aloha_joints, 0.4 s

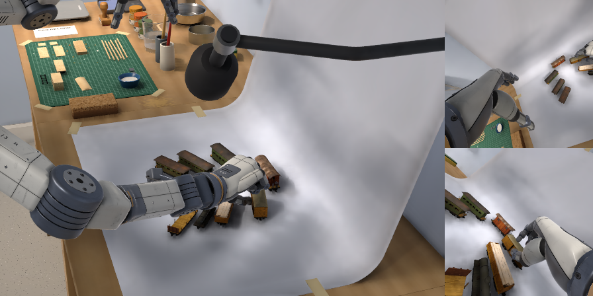R joints 55 36 -84 70 117 11 -50, 620 -92 41, 55 26 -80, 68 42 60, 9, tips 16 31 123, 15 65 124, 7 44 67, -10 41 60, -22 40 54. L joints 70 35 -31 108 50 -115 40, 480 174 311, 0 0 -100, -100 0 0, 96, tips 15 12 123, 21 -106 124, 4 -106 125, -13 -107 122, -28 -104 102. Torso joints 654. Camera 177 -1209 821, 28 82 -49, 95 -31 1
[1.217, 0.610, -0.538, 1.892, 0.867, -2.009, 0.693, 1.00, 0.015, 0.012, 0.123, 0.021, -0.106, 0.124, 0.004, -0.106, 0.125, -0.013, -0.107, 0.122, -0.028, -0.104, 0.102, 0.961, 0.626, -1.464, 1.219, 2.050, 0.188, -0.881, 0.09, 0.016, 0.031, 0.123, 0.015, 0.065, 0.124, 0.007, 0.044, 0.067, -0.010, 0.041, 0.060, -0.022, 0.040, 0.054, 0.654]

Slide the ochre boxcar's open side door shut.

[1.217, 0.610, -0.538, 1.892, 0.868, -2.009, 0.692, 1.00, 0.015, 0.012, 0.123, 0.021, -0.106, 0.124, 0.004, -0.106, 0.125, -0.013, -0.107, 0.122, -0.028, -0.104, 0.102, 1.082, 0.628, -1.637, 1.243, 2.283, 0.232, -0.978, 0.11, 0.015, 0.029, 0.123, 0.015, 0.066, 0.124, 0.007, 0.044, 0.069, -0.010, 0.041, 0.061, -0.021, 0.040, 0.055, 0.654]
